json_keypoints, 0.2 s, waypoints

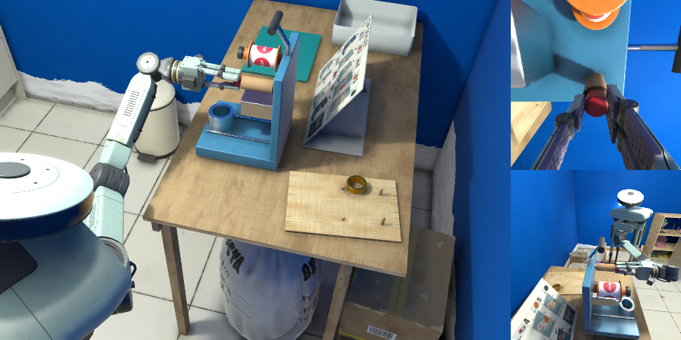R 846 232 284, 50 -86 1, -1 1 100, 26. Base. Camera -5 -645 1196, 51 47 -72, 69 -72 2
{"arm": {"points": [785.4, 336.1, 282.3, 845.9, 232.2, 260.9, 845.6, 232.6, 306.8]}, "base": [0.0, 0.0, 0.000]}

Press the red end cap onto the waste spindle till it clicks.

{"arm": {"points": [791.4, 327.7, 273.6, 851.3, 223.7, 256.7, 851.3, 223.8, 291.0]}}
